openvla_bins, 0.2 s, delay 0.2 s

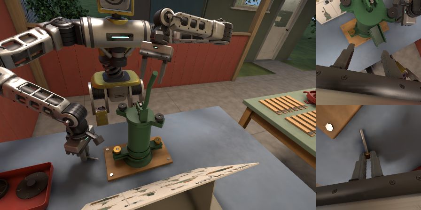R -288 200 614, -11 81 58, -15 57 -81, 11. L -26 -100 577, -23 95 19, -94 -27 20, 60. Base. Camera 570, 11 -80 -58

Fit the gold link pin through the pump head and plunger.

141 98 105 118 116 116 1 128 128 128 128 128 128 139 128 128 128
